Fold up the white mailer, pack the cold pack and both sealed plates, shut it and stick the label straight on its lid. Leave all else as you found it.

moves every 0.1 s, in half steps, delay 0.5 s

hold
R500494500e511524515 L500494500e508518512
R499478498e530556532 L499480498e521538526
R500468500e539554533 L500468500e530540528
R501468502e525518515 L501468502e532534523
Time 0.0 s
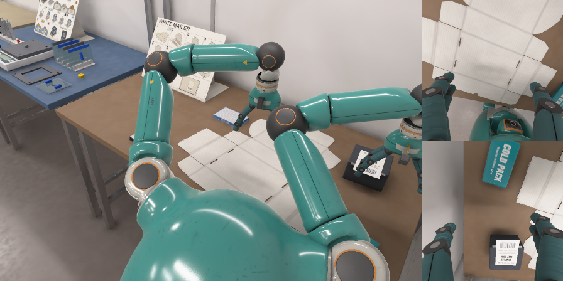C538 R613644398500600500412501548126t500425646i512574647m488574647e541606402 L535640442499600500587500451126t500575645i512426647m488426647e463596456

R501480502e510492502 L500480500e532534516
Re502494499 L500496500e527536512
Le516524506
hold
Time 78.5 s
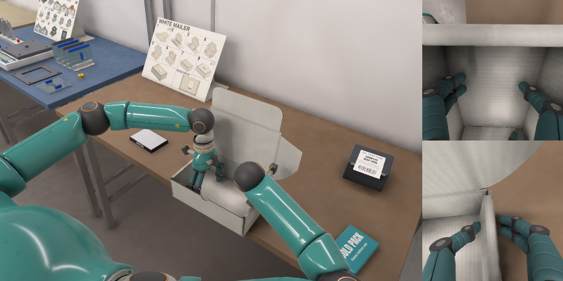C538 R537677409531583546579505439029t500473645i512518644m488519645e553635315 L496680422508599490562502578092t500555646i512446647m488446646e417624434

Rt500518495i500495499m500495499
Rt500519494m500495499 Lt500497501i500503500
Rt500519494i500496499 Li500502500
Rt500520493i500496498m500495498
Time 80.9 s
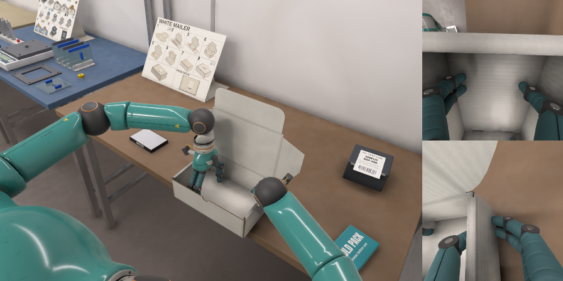C538 R539678407515579559576529441004t500486643i512505642m488509643e552629301 L497680422508599490563502578091t500555646i512447646m488446646e417624434

R499502503499504468500t500512495m500493497 Li500496500
R500504504499504468500t500511496i500496499m500494498e502520534 Lt500501500
R500508504498502470500t500512496i500494498m500493498
R502514504498502481500t500511496
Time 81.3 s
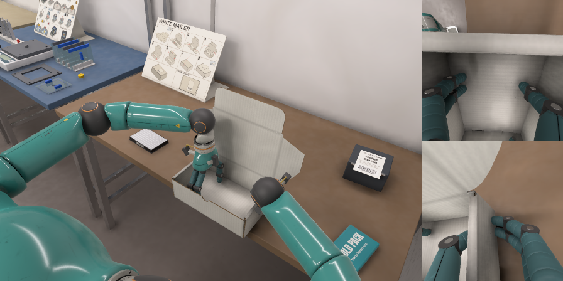C538 R539678407522578558577522440005t500486643i512506643m488509643e552631303 L497680422508599490563503578091t500555645i512447647m488446646e417624434

R501522502 Li500496500
R501524502m500494498
Rt500512495i500496498m500496499 Li500495500
hold
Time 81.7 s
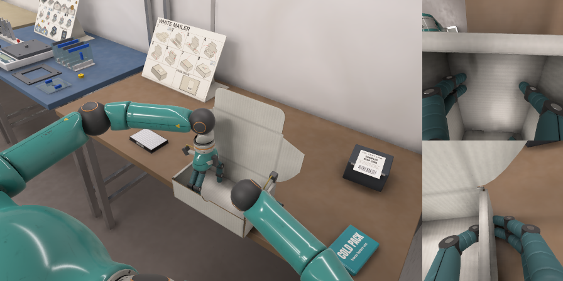C538 R539678407541572556579503439005t500486644i512507644m488508643e553635310 L497680422508599490563503578092t500555645i512447647m488446646e417623434

hold
R506516504 L506502517i500494500
R511510504 L514490526t500500501
R513504505 L514488520i500499500
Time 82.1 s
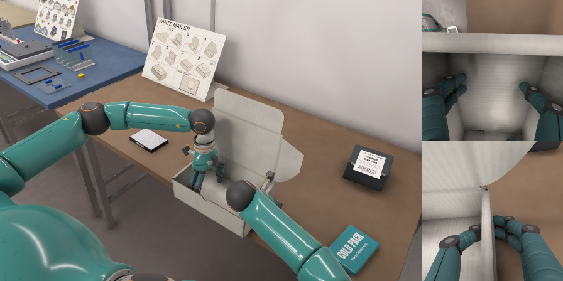C538 R539678407541572556579502439005t500486644i512507644m488508643e553635310 L497680421508599490563503578092t500556645i512447647m488446646e417623434

R512500508 L506492508i500503500
R507498515 L500498511t500499500i500504500
R503500525i500493497 L500498524
R500500539503502497500 L501500541500502500500
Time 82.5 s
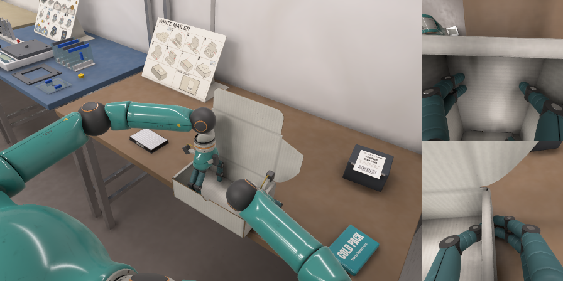C538 R539678407541572556579501439005t500486644i512508644m488508644e553635310 L498679424507599490562503578095t500556646i512442647m488446646e418623433

R499500555 L502500556
R498502567501504497500 L498502569500502500500
R499502571 L498502573
R498502569 L499500571500502500500
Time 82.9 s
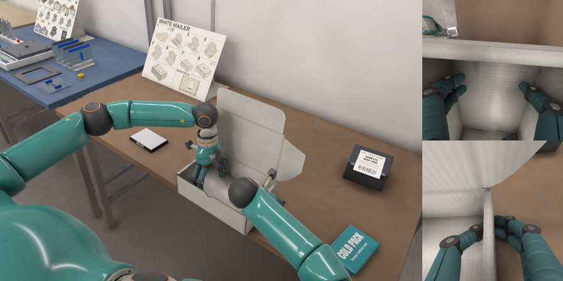C538 R541677410543572555579501439005t500487644i512509644m488509644e553637313 L498678428507599490562504578092t500555646i512445647m488446646e419623432

R499502560501502497500 L500500562
R498500545 L501500546502502499500
R500500529504502498500 L501500530
R500502513 L500500515
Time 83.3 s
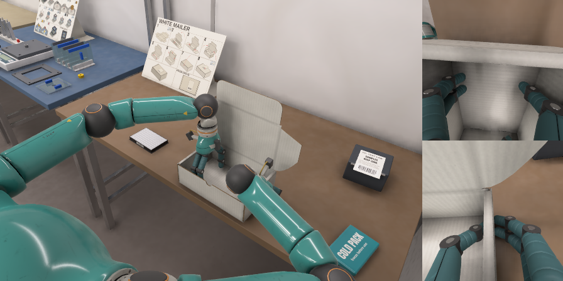C538 R541677424544572554578500437005t500487644i512509644m488509644e551643327 L498678441507599489564504577092t500555646i512445647m488446646e421624431

hold
hold
Rt500508497i500494498
Rt500503499i500498499m500498499
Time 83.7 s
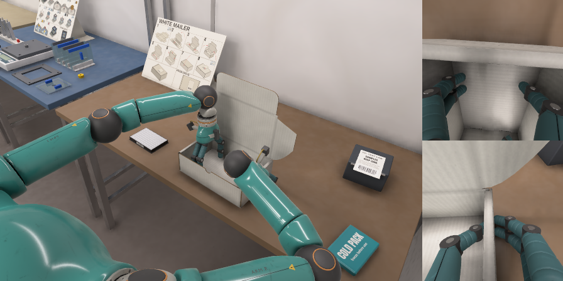C538 R540677434544571554577500436005t500487644i512509644m488509644e548645336 L498678452507599489565504576092t500555646i512445647m488446646e427625426

Rt500499500i500501500m500501500
Rt500498500i500502500m500502500
Rt500497500i500503500m500503500
Rt500496500i500504500m500504500
R500502500t500492500i500509501m500509501
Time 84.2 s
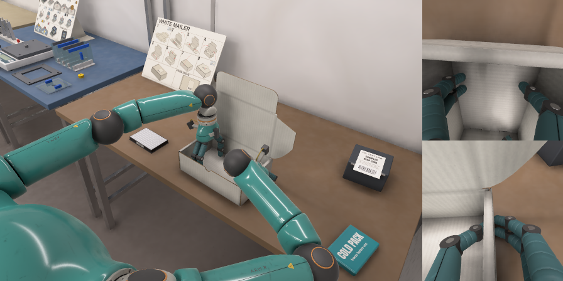C538 R540677434544571554577501436005t500487644i512509645m488509644e548646337 L498678452507599490565503576092t500555646i512445647m488446646e427625425

Rt500494501i500509502m500509502
Ri500508502m500508502
Rt500498501i500505501
R500496500 L500494500502500499500
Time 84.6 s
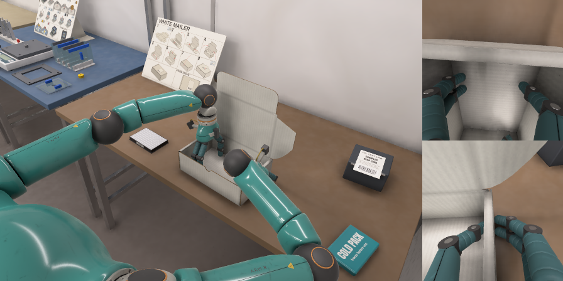C538 R540677434545571554577501436012t500483644i512512645m488512644e548646337 L498678452507599490565503576092t500555646i512445647m488446646e427625425

R497466497499500498500 L501464506508500494500
R491434495496500502500m500501500 L500430511513500490500
R490438493489502509500 L487414506511500491500
R491462491480502518500 L472418502505500498500
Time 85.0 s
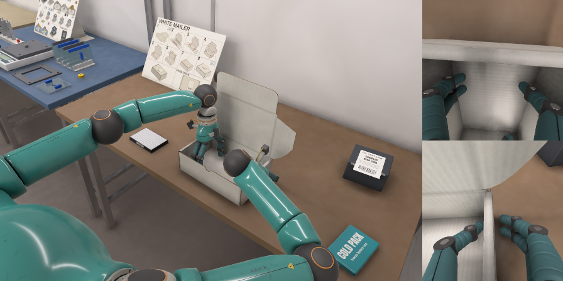C538 R540677434545571554577501436027t500477645i512521647m488521646e548646337 L498678452507599490565503576092t500555646i512445647m488446646e427625425

R491476491475500522500 L459436506500500513500
R491478491475500522500 L451456507495500527500
R492480488475500522500 L441480509492500526500
R490480487473500523500 L439498515493500519500
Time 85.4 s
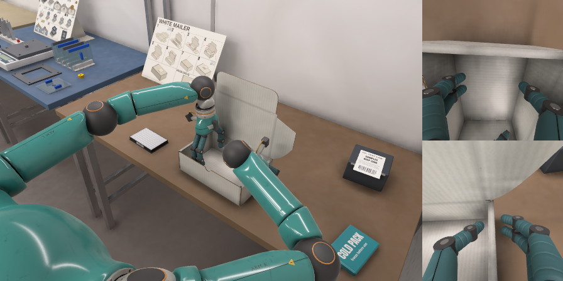C538 R539667433543574551577500436029t500476645i512522647m488522646e548641339 L498666454512599497565494576092t500555646i512445647m488446646e420617430

R488478488473500523500 L456504515498500510500
R488480488474500521500e487466525
R492482486474500521500e487458525
R493480485477500522500e490460516
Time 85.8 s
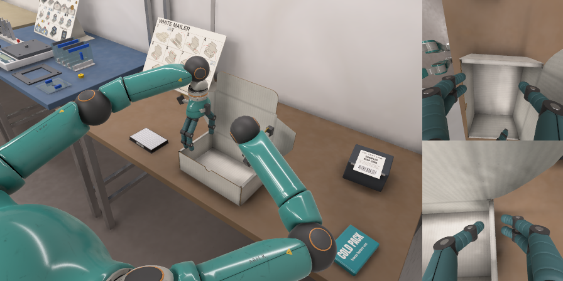C538 R537663430530588536576500436029t500476645i512522647m488522646e546636344 L487656455499600494565505576092t500555646i512445647m488446646e420611429

R503486472486500513500e503470488
R512490464e515474465
R511502471e514488467
hold
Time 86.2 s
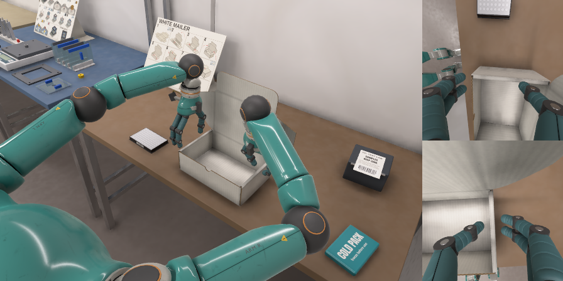C538 R534659427515597517576500436029t500476645i512522647m488522646e543629350 L481656457495600494564508576092t500555646i512445647m488446646e416611432

R501498502
L498502501
hold
hold
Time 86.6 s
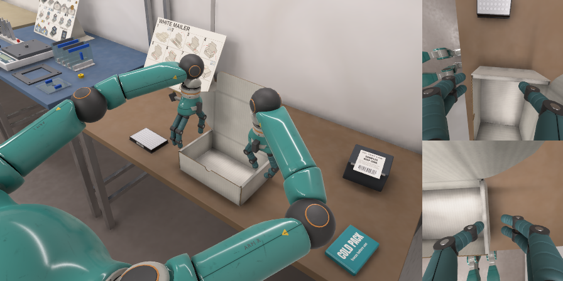C538 R536657421509599511576500435029t500476645i512522647m488522646e545624346 L481656457494600493564509576092t500555646i512445647m488446646e417612432

hold
hold
R497498499
hold
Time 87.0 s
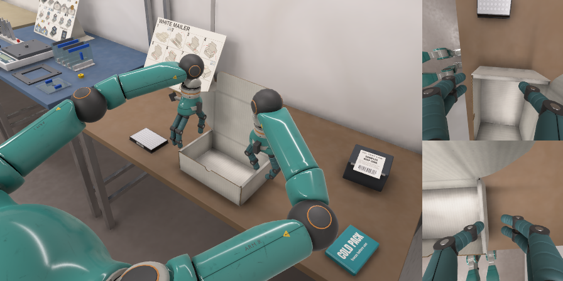C538 R536657421509599511576500435029t500476645i512522647m488522646e545624346 L481656457495600494564508576092t500555646i512445647m488446646e416611432

L497500499
hold
L500500500
hold
L498502496
R499502498 L495504494
R497510497e502494495 L493512494
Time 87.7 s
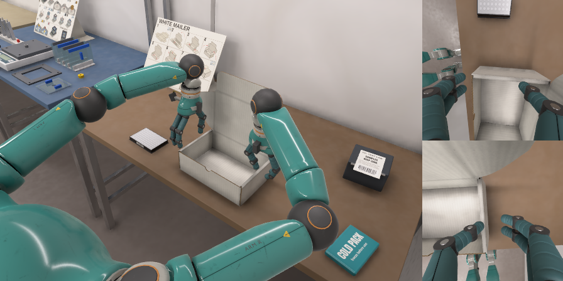C538 R535657421509599511576500436029t500476645i512522647m488522646e545623345 L481656457495600494564508576092t500555646i512445647m488446646e416611432

R499520498e503494492 L496520495
R499526498e504498489 L499526498
R500530500 L500528500
R500522500 L500524500
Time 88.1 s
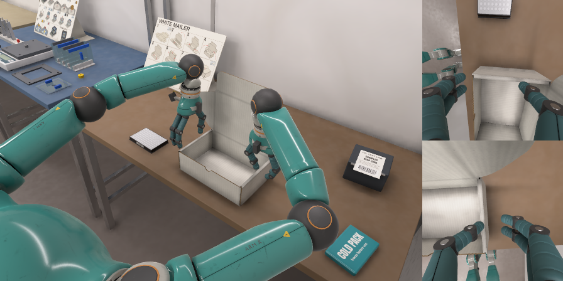C538 R535657421509599511576500436029t500476645i512522647m488522646e545624345 L481656456495600494564508576092t500555646i512445647m488446646e415611433

R502520499 L499524503
Rt500498501
R504518500496500500500 L499520503
Rt500497502
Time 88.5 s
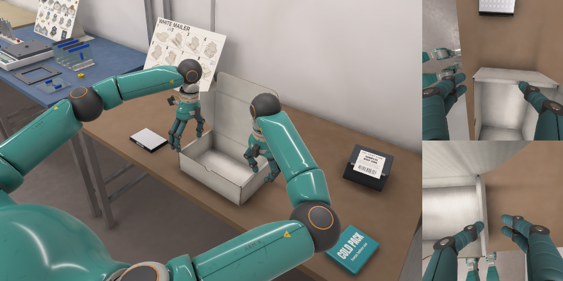C538 R535661420509599511576500436028t500477645i512522647m488522646e546623344 L480660456495600494564508576092t500555646i512445647m488446646e412613435

Rt500497502 L499520503494500507500
Rt500496502
hold
Rt500496502
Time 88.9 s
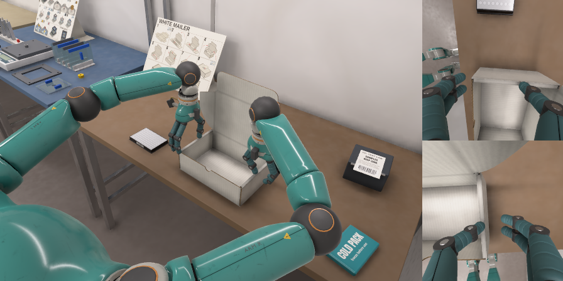C538 R535661420509599513576502435027t500478644i512522647m488522646e546623343 L480661456497600496565505576092t500555645i512445647m488446646e411613436

Rt500495503
R503524501 L499524503
R503526501 L499526503
R504526500t500494503
